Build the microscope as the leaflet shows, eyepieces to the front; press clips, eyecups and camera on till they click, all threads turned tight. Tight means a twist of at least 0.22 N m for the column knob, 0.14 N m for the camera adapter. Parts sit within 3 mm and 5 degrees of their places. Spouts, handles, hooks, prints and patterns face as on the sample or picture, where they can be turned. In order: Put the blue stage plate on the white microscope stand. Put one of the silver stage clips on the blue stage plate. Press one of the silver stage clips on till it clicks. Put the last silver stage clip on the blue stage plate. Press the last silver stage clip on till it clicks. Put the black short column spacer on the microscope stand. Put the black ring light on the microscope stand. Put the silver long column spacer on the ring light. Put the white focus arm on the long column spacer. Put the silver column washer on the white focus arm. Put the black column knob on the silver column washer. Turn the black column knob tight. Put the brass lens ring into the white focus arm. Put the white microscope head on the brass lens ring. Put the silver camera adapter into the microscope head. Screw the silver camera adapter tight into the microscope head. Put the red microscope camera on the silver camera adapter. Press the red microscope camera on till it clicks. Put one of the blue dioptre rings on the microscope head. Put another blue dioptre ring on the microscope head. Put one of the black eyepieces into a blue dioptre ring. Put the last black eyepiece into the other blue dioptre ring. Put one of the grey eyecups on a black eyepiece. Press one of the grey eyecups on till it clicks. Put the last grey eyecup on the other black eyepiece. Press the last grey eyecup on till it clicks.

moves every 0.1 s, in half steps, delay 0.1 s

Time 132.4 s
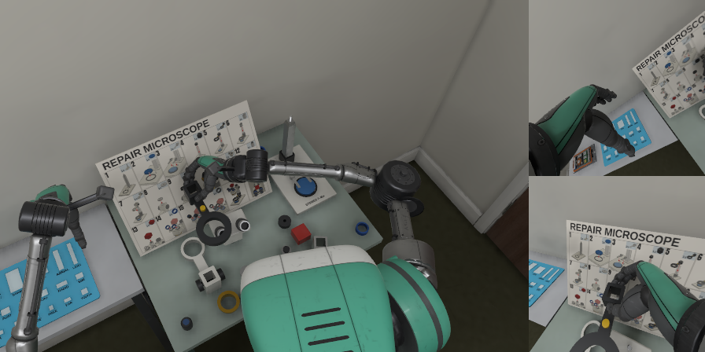C557 R458758409450582471451500587034t514522624i524571625m506571625r490543556l478542551e577737396 L402721364500600501548501412096t515512623i521394624m504394625r487393622l472396602e402724275

R577464563e560488490
R576464565500498500500e555488489
R577466563e549490488
R577466563e545490487
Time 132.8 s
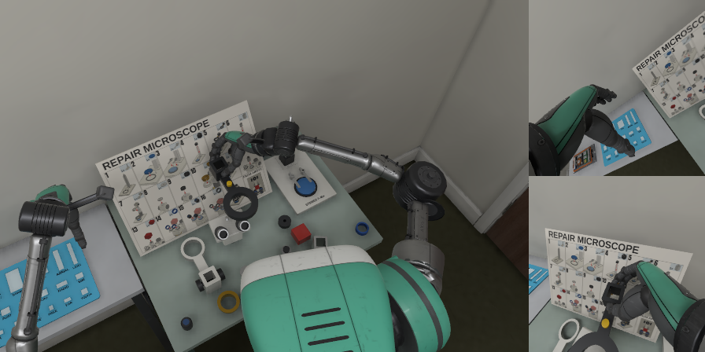C557 R475751422450582471450500587034t514522624i524571625m506571625r490543556l478542551e591734394 L402721364500600501548501412096t515512623i521394624m504394625r487393622l472396602e402724275

R576466565e541490486
R577466563e532490489
R575464563e526490490
R575464563
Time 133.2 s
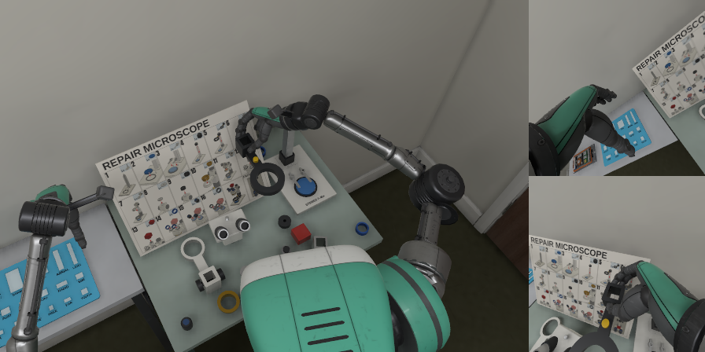C557 R491744436450582471450500586034t514522624i524571625m506571625r490543556l478542551e599732391 L402721364500600501548501412096t515512623i521394624m504394625r487393622l472396602e402724275

R577464563
R577466563
R575468563
R568472558
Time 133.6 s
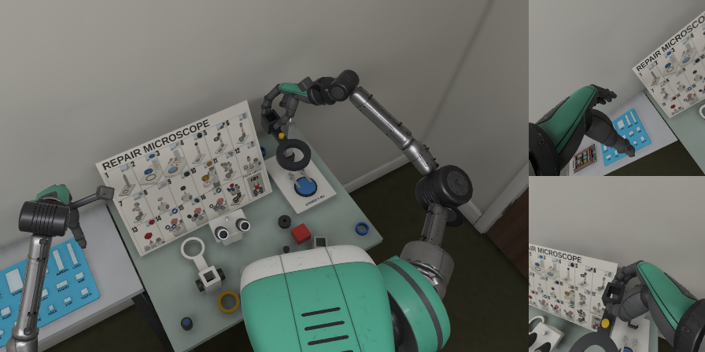C557 R508737450450582471450500586034t514522624i524571625m506571625r490543556l478542551e603730390 L402720364500600501548501412096t515512623i521394624m504394625r487393622l472396602e402724275

R561480551
R543500535t506531490
R523520520
R509522508
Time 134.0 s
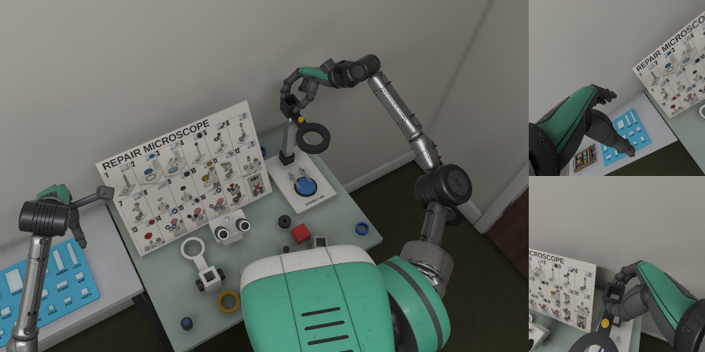C557 R519735459450582471449500586034t515522624i524571625m506571625r490543556l478542551e602729390 L402720364500600501548501412096t515512623i521394624m504394625r487393622l472396602e402724275

R504514501
hold
hold
hold
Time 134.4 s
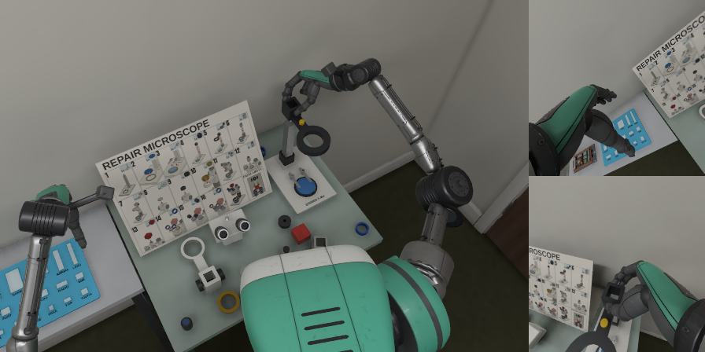C557 R520738460450582471450500586034t516522624i524571625m506571625r490543556l478542551e603731390 L402720364500600501548501412096t515512623i521394624m504394625r487393622l472396602e402724275

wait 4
Rt503531489
R500496498
Re502492498
hold
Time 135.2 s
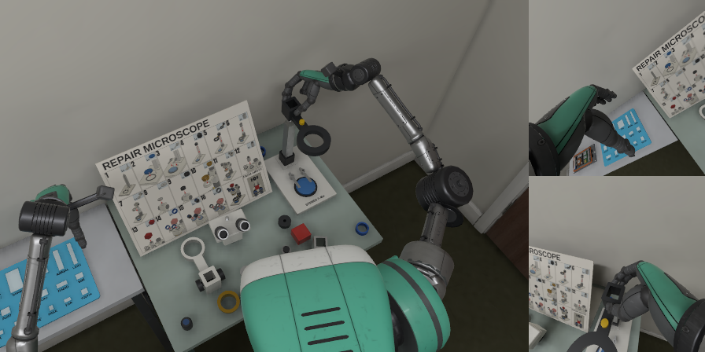C557 R520738460450582471450500586034t515522624i524571625m506571625r490543556l478542551e603731390 L402720364500600501548501412096t515512623i521394624m504394625r487393622l472396602e402724275

hold
R500506500
R500510500498500500500
R500518500
